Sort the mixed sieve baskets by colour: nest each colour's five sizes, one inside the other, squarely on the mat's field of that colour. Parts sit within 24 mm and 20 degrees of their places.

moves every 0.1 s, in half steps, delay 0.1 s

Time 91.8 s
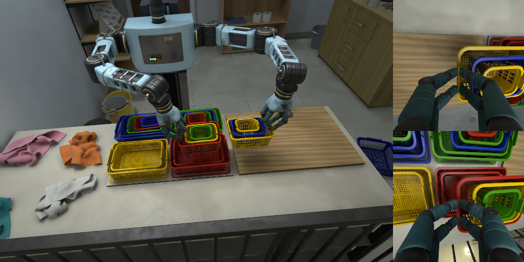C543 R471656412522598502597478507000t519494629i519507630m481507630r481494630e397606457 L561652420486599499401486492000t519507630i519493630m481493630r481507630e563603497

R497590503498500507500
R497584503498500510500
R498574504498500513500
R500558503498500518500
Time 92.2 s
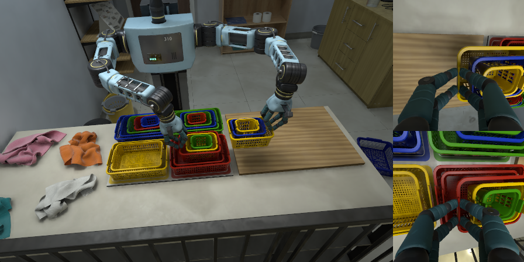C543 R471669412518598501598482507000t519494629i519507630m481507630r481494630e399612457 L561652419486599499401486492000t519507630i519493630m481493630r481507630e563603497

R501544504497500520500t500513493i500474483m500474483r500524485
R500526503498500516500t500505498i500491495m500490495r500509496
Rt500499500i500501500m500501500r500499500
Rt500497500i500504500m500503500r500497500
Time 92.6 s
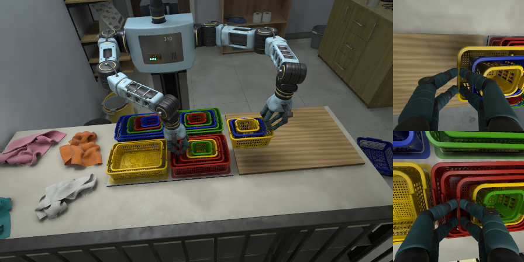C543 R471677412509600500599492507000t519493630i519507630m481508630r481493630e405615459 L561652420486599499401486492000t519507630i519493630m481493630r481507630e563603497

Rt500497500i500504500m500504500r500496500
hold
Ri500503500m500503500r500497500
Rt500498500r500497500
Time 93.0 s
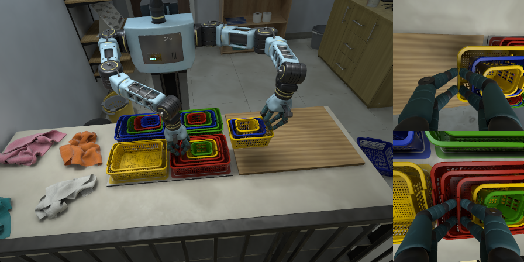C543 R471678412507600500599493507006t519489630i519511630m481512631r481489631e406615459 L561652420486599499401486492000t519507630i519493630m481493630r481507630e563603497

Rt500497500i500502500m500502500
Rt500497501i500502501r500498500
R497498503499500501500
R494492503498500510500
R491486503498500518500
